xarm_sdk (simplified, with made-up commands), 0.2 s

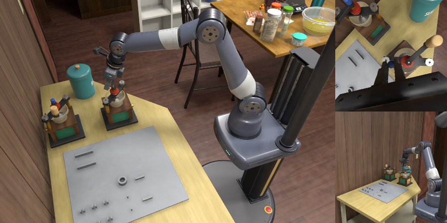R 607 -268 240, 35 -16 -92, -42 -91 0, 16. Base. Camera 645 656 977, -22 -67 -71, -95 33 -1
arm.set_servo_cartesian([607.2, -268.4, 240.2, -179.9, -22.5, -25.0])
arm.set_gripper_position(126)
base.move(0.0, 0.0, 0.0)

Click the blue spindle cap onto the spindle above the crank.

arm.set_servo_cartesian([585.2, -297.7, 248.6, -180.5, -22.5, -27.3])
arm.set_gripper_position(0)
base.move(0.0, 0.1, 0.0)
